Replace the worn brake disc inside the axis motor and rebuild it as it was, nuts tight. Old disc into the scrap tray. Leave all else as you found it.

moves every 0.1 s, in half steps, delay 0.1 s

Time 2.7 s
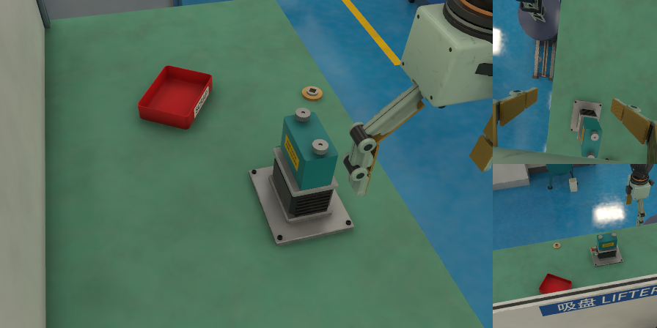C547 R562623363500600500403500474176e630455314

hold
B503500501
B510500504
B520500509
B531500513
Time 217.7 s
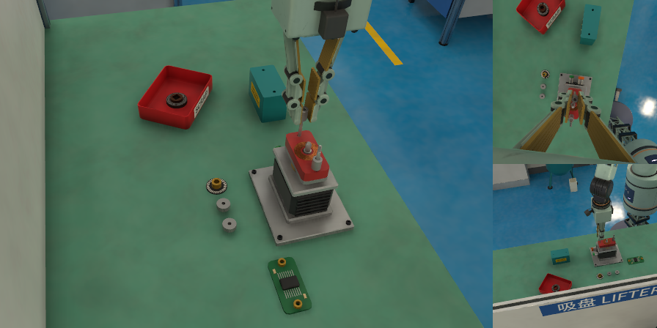C547 R528633410500600500597500526015e594456379

R500500500
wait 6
R498502501
hold
R498504501
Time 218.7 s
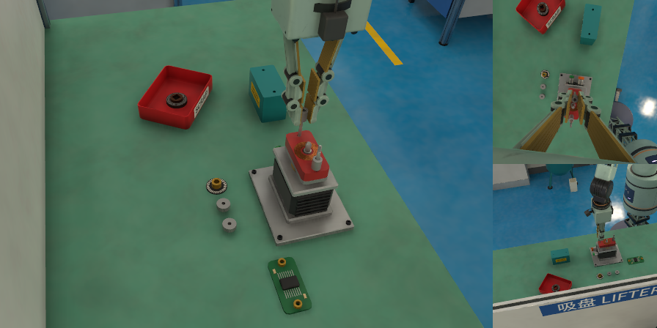C547 R528634410500600500597500526015e594456379

hold
R500502500
hold
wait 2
R500512500
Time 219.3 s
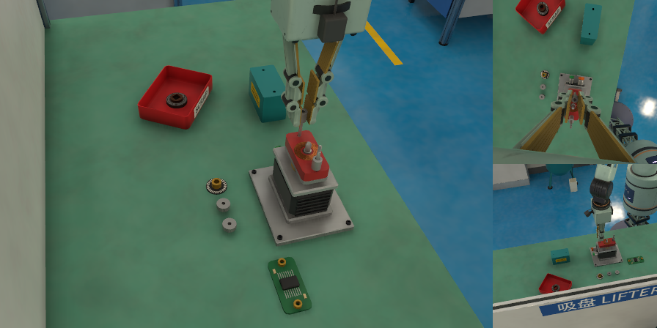C547 R528634410500600500597500526015e593457379

R500526500
R500536500
R500534500
R500526500
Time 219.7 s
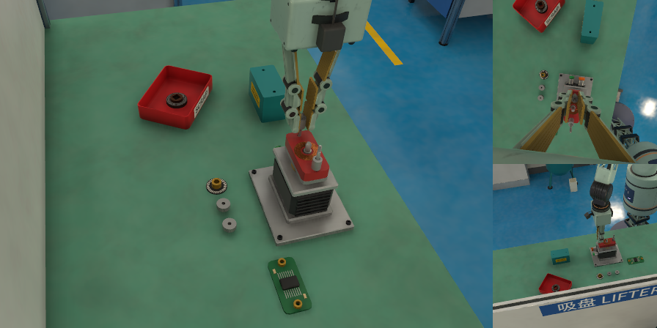C547 R528639410500600500597500526015e591459381

R502516499
R502508499
hold
hold
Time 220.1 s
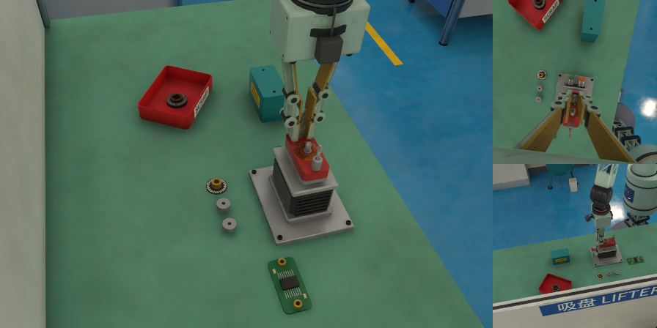C547 R528643410500600500597500526015e589461382

hold
R500500500500500500514
hold
hold
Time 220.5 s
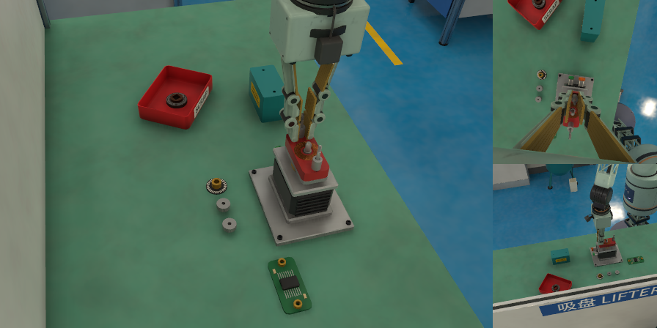C547 R528643410500600500597500526015e588461382

hold
R500498500
R500482500
R500462500
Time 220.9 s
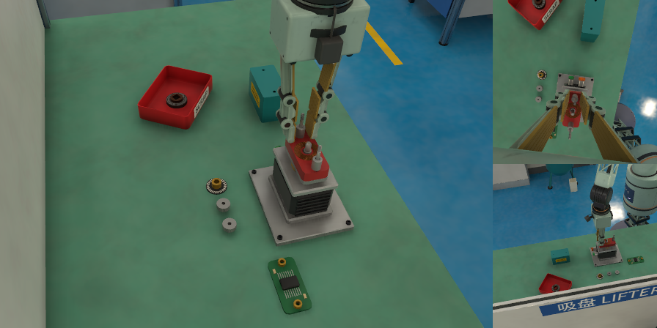C547 R528643410500600500597500526029e589461382

R500438500
R497426500
R484434499
R463454498500500500503
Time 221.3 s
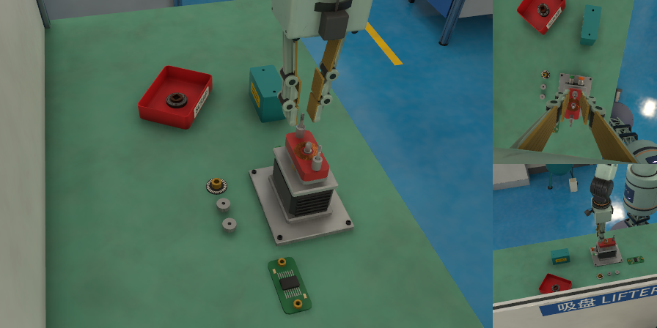C547 R528631410500600500597500526029e596455378

R434484496
R414508496
R404536496
R409556497
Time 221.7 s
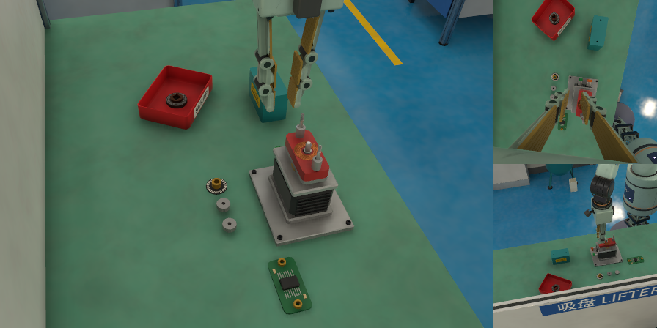C547 R515626409500600500597500526032e592457376

R421572496
R434586496
R448596498
R458600497
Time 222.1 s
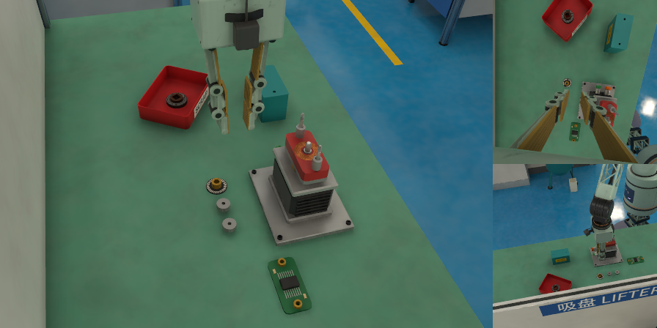C547 R498640408502600500597498526032e575472379

R472602499
R482598499
R493580501
R497554500
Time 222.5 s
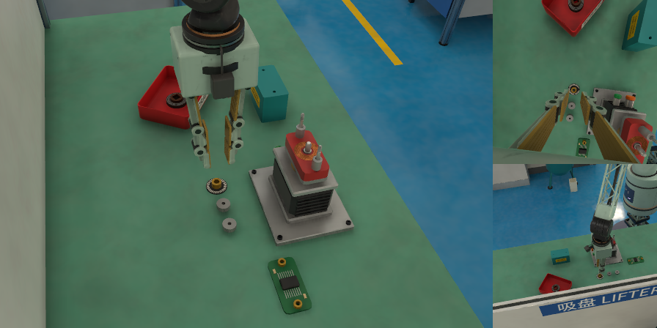C547 R491661408501600500597499526032e563487381

R500526500
hold
R501502502
hold
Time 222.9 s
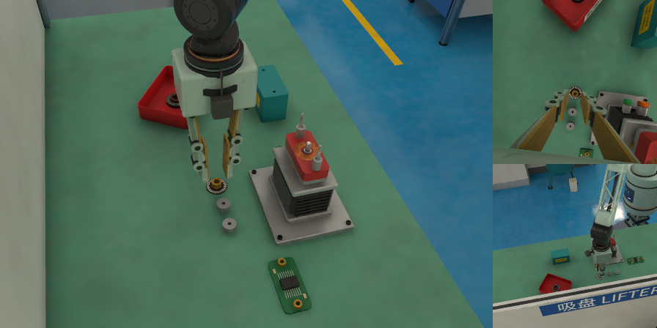C547 R491668408500600500597500526032e560491382

hold
hold
R500518500
R500536500
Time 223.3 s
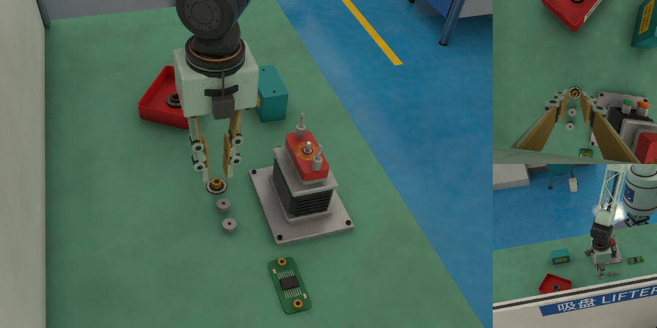C547 R491668408500600500597500526032e560491383

R500540500
R500528500
R498514501
hold
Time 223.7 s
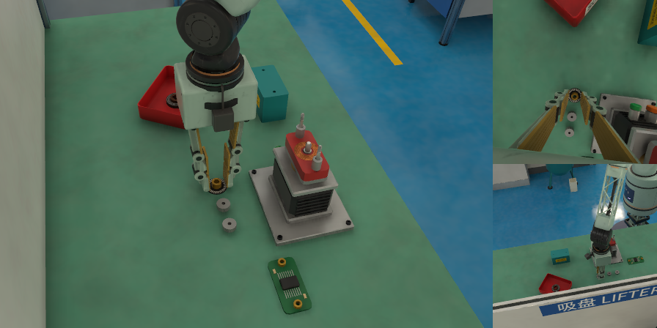C547 R491675408500600500597500526032e557496384

hold
hold
R502500499500500500477
hold
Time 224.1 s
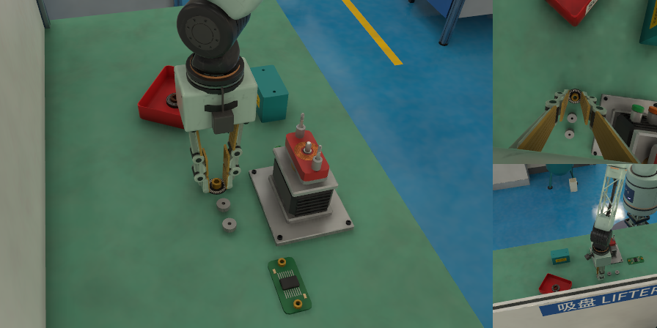C547 R491676408500600500597500526032e557496384

hold
hold
hold
hold
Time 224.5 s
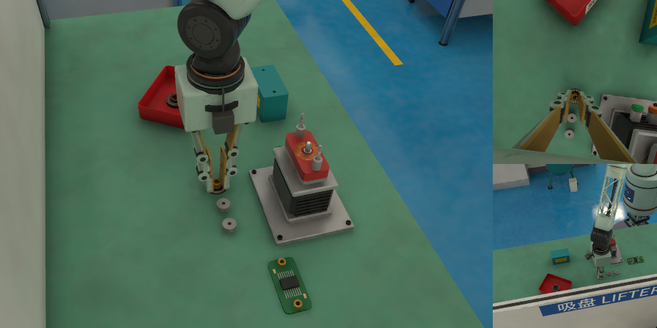C547 R491676408500600500597500526018e557496384

R500498500
R500482500
R500462500
R504432499
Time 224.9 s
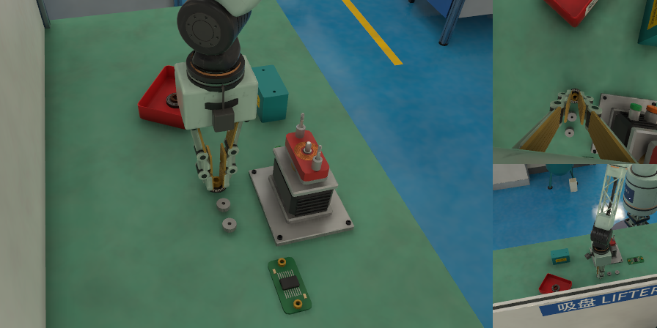C547 R491674408499600500597500526017e557495384

R507412499
R518400497
R526400495
R537402492
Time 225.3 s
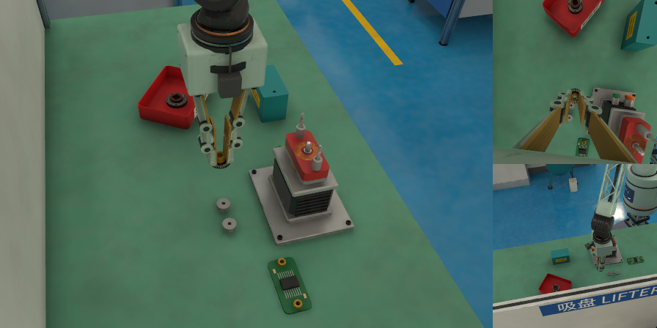C547 R494655407498600501597501526017e566483381

R544406491
R557416489
R566420487
R575428485
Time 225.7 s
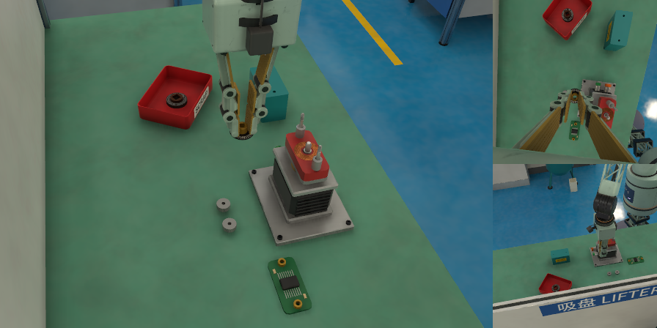C547 R504635405498600501597502526017e580467376

R582440482
R588456483
R588474483
R570500486
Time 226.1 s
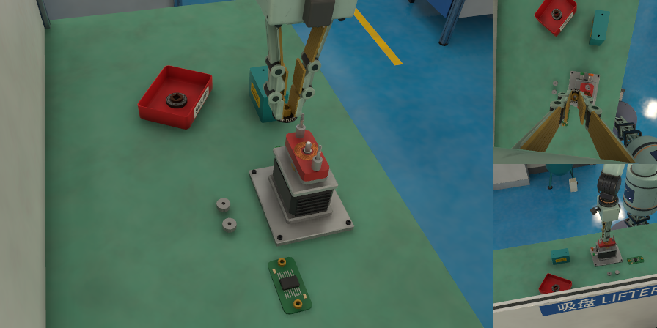C547 R522623402497600501597502526017e596453372

R545524490
R522542496498500494500
R507550499
R500548500
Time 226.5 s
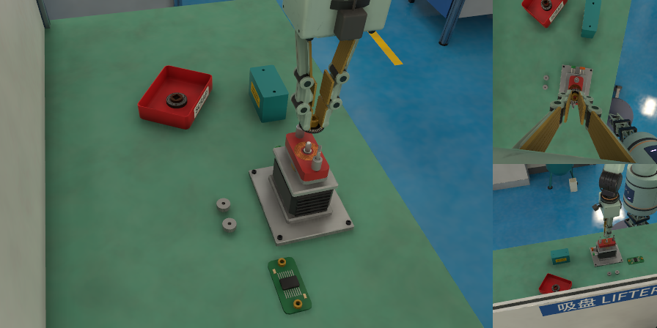C547 R531628400500600500597500526017e600450372

R500540500
R500522500
hold
hold
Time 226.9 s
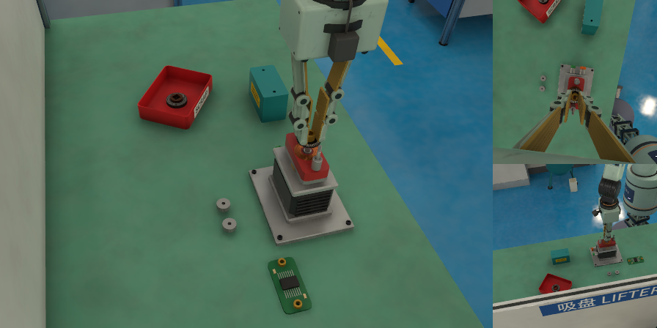C547 R530635400500600500597500526017e594455374

hold
hold
R500504500
R500508500
R500512500
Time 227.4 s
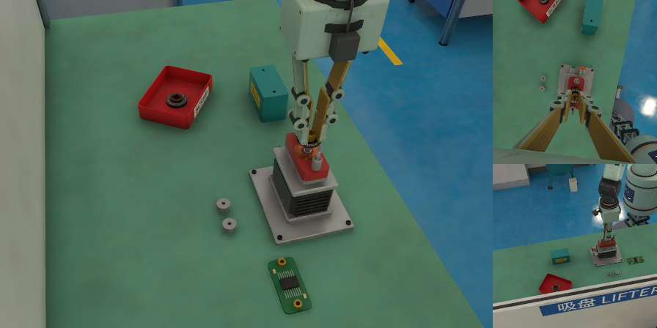C547 R530636400500600500597500526017e594455374

R500510500
R500510500
R500510500
R500512500
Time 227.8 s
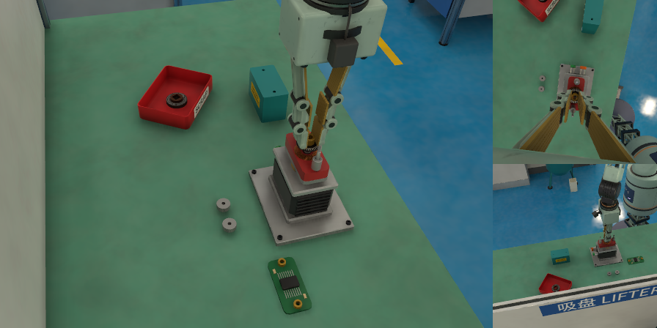C547 R531638400500600500597500526017e592456375

R500514500
R500514500
R500514500
R498514501
